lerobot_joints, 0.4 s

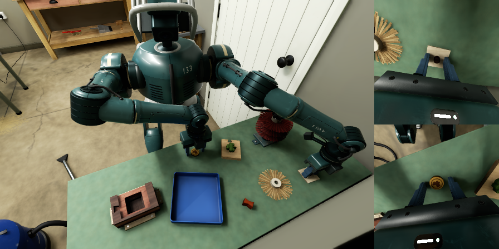R joints 112 2 -108 107 -73 68 -91, 318 59 18, 0 0 -100, -16 99 0, 54. L joints 112 -5 120 79 62 68 124, 487 464 19, 0 0 -100, -13 99 0, 34. Torso joints 299. Base. Camera 703 -39 638, -65 11 -75, 17 99 0
{"right_j1.pos": 111.9, "right_j2.pos": 2.0, "right_j3.pos": -108.4, "right_j4.pos": 107.5, "right_j5.pos": -72.9, "right_j6.pos": 67.6, "right_j7.pos": -90.6, "right_grip.pos": 50, "left_j1.pos": 111.6, "left_j2.pos": -4.8, "left_j3.pos": 120.4, "left_j4.pos": 79.2, "left_j5.pos": 61.8, "left_j6.pos": 68.4, "left_j7.pos": 124.2, "left_grip.pos": 31, "t1.pos": 299.1, "forward.pos": 0.0, "left.pos": 0.0, "turn_left.pos": 0.0}

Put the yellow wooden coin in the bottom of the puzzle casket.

{"right_j1.pos": 111.8, "right_j2.pos": 2.0, "right_j3.pos": -108.5, "right_j4.pos": 107.5, "right_j5.pos": -73.1, "right_j6.pos": 67.5, "right_j7.pos": -90.5, "right_grip.pos": 27, "left_j1.pos": 111.5, "left_j2.pos": -4.7, "left_j3.pos": 120.4, "left_j4.pos": 79.1, "left_j5.pos": 61.8, "left_j6.pos": 68.4, "left_j7.pos": 124.3, "left_grip.pos": 0, "t1.pos": 299.1, "forward.pos": -0.1, "left.pos": 0.0, "turn_left.pos": 0.0}
